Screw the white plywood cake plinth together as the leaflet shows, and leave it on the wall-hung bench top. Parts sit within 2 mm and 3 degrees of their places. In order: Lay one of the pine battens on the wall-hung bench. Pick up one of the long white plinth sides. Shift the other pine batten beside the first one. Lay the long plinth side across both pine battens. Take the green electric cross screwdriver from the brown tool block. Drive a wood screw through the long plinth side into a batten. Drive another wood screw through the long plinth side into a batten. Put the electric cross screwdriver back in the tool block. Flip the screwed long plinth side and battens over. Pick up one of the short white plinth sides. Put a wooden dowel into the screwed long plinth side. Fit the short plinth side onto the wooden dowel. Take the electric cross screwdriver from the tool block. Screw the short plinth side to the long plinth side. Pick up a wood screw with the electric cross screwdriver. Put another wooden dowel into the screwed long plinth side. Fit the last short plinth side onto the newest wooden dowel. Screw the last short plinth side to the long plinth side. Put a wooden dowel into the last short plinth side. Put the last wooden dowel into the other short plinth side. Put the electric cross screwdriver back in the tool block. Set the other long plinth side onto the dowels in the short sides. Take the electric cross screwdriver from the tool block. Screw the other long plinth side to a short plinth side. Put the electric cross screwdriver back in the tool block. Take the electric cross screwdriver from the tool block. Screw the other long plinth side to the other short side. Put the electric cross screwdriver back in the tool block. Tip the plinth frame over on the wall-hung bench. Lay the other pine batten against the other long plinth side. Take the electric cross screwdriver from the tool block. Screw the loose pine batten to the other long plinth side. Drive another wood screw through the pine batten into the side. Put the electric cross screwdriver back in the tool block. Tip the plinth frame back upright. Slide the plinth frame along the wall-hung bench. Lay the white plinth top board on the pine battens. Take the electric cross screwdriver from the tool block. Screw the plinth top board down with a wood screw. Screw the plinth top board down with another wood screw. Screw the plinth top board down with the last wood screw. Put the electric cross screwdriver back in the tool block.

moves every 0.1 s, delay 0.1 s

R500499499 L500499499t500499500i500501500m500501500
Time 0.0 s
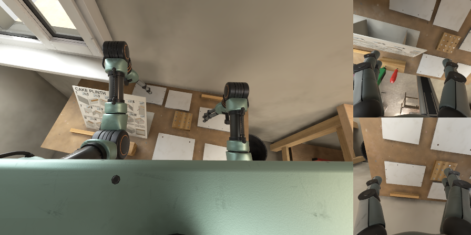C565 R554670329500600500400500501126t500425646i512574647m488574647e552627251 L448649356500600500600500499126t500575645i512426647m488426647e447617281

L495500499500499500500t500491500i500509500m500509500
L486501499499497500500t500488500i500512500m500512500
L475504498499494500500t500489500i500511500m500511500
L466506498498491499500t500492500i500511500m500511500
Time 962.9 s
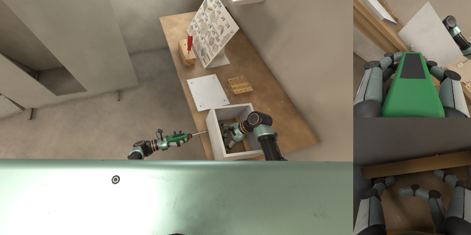C565 R559690307456589492497507600047t500454645i512552645m488483619e584624234 L510690311596498526517429432035t500527644i512474646m488475646e447627248

hold
L501499499500500500500
L506498499500501500500
L514496500500503501500
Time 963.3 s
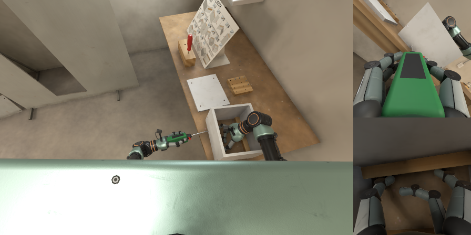C565 R557690307455589492496507600047t500454645i512553645m488483619e583624234 L508690310596498527518429432035t500527645i512474646m488475646e446628247

L514495500
L511497499
L507498498
L504498497
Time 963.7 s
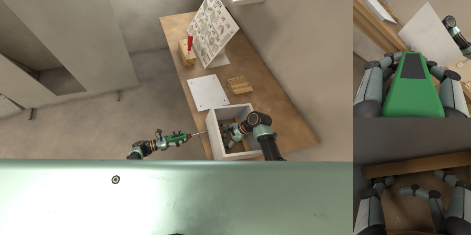C565 R558690307455589492496507600048t500453645i512553645m488483619e584624234 L509690310596498526518429431035t500526645i512474646m488475646e447628247

L501498497
L499498497
L497498497
L496498497
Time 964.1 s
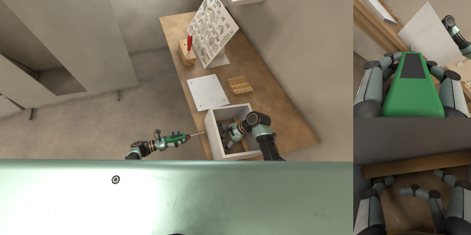C565 R556690307454588491494507600047t500453645i512550646m488483619e582624234 L507690309597499526517429432035t500526645i512474646m488475646e446628245

L495498497
Ri500497501 L494498497
Ri500499501 L492498497
Ri500498501 L491498497
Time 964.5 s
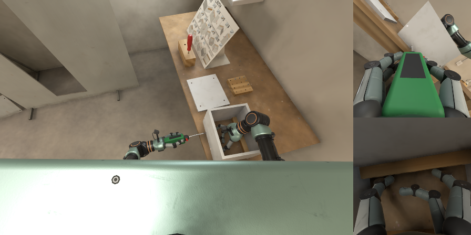C565 R555690307454588490492507599046t500453645i512548646m488483619e582625234 L505690308597499525517429431035t500527645i512475646m488475646e445628245

L491499497
hold
Ri500497500
L499499499
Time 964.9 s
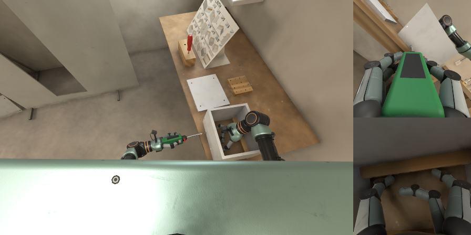C565 R555690307454588490492507599046t500453645i512548646m488483619e582625234 L502689308597499525516429431035t500527645i512475646m488475646e443628244

Ri500497501
R499499499500500500500
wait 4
R500499501
R501499503500500501500
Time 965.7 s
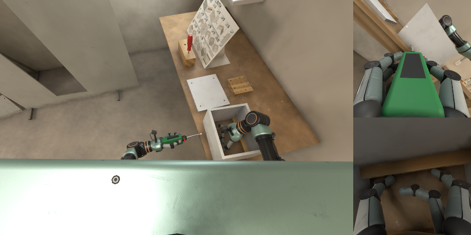C565 R555690307453588491493507600045t500453645i512547647m488483619e582624234 L502689308597498525516429431035t500527645i512475646m488475646e443628244

R502499505500500502500i500498501
R502499507
R501499508501500501500i500499500
R499499508
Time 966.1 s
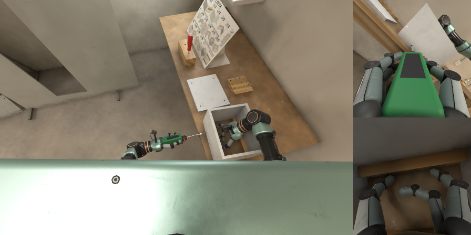C565 R556690310452587491492506600044t500453645i512545648m488483619e583624237 L502689308597498525516429431035t500527645i512475646m488475646e443628244

R498499507
R498499507
R498499507
R497499506
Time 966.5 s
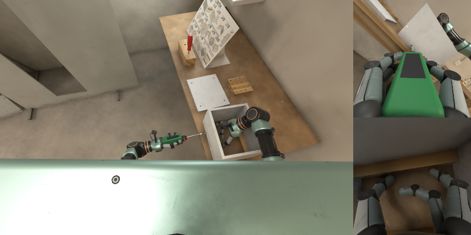C565 R556690313451587491493506600044t500453645i512544648m488483619e582625240 L502689308597498525516429431035t500527645i512475646m488475646e443628244

R496499503
R496499500
R497499499
R498499499
